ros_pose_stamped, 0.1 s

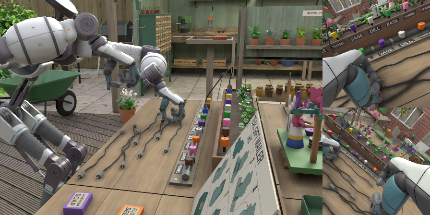R 642 -420 236, 0 -1 -100, 99 17 0, 10, tips 24 37 133, 26 80 135, 9 55 93. L 771 -117 6, -1 -22 -98, -100 1 1, 0, tips 24 -43 133, 27 -70 136, 9 -54 87. Base. Camera 1034 -1515 499, -21 94 -28, 98 22 -1
right_pose: {position: {x: 0.6425, y: -0.4203, z: 0.2360}, orientation: {x: 0.645, y: 0.764, z: -0.001, w: 0.003}}
right_gripper: {position: 0.0095}
right_thumb: {thumb_x: 0.0241, thumb_y: 0.0372, thumb_z: 0.1334}
right_index: {index_x: 0.0260, index_y: 0.0796, index_z: 0.1353}
right_middle: {middle_x: 0.0089, middle_y: 0.0546, middle_z: 0.0926}
left_pose: {position: {x: 0.7710, y: -0.1170, z: 0.0062}, orientation: {x: 0.701, y: -0.704, z: 0.075, w: 0.082}}
left_gripper: {position: 0.0000}
left_thumb: {thumb_x: 0.0243, thumb_y: -0.0434, thumb_z: 0.1334}
left_index: {index_x: 0.0271, index_y: -0.0698, index_z: 0.1360}
left_middle: {middle_x: 0.0088, middle_y: -0.0539, middle_z: 0.0865}
base: {forward: 0.0000, left: 0.0000, turn_left: 0.000}

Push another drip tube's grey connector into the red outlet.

right_pose: {position: {x: 0.6422, y: -0.4202, z: 0.2362}, orientation: {x: 0.645, y: 0.764, z: -0.001, w: 0.003}}
right_gripper: {position: 0.0097}
right_thumb: {thumb_x: 0.0241, thumb_y: 0.0364, thumb_z: 0.1336}
right_index: {index_x: 0.0262, index_y: 0.0799, index_z: 0.1350}
right_middle: {middle_x: 0.0089, middle_y: 0.0546, middle_z: 0.0927}
left_pose: {position: {x: 0.7710, y: -0.1170, z: 0.0222}, orientation: {x: 0.701, y: -0.705, z: 0.076, w: 0.082}}
left_thumb: {thumb_x: 0.0273, thumb_y: -0.0684, thumb_z: 0.1194}
left_index: {index_x: 0.0321, index_y: -0.0458, index_z: 0.1200}
left_middle: {middle_x: 0.0088, middle_y: -0.0539, middle_z: 0.0825}
